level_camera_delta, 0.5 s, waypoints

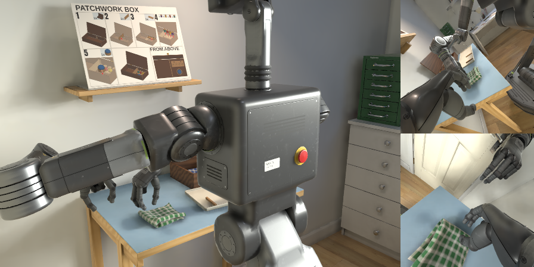R -185 540 1111, 4 100 3, -80 5 -60, 27, tips 15 26 124, 24 68 126, 6 68 125, -10 40 66, -21 39 59. L -303 471 981, 19 97 15, -77 24 -59, 40, tips 15 -19 124, 24 -74 125, 6 -75 125, -10 -40 66, -21 -39 59. Base. Camera 604, 0 26 97, 100 2 0

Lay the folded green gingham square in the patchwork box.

R497550497500500500499t500500500i499500500m500500500r500500500l500500500 L500500500500500500501t500500500i500500500m500500500r500500500l500500500 B500500500
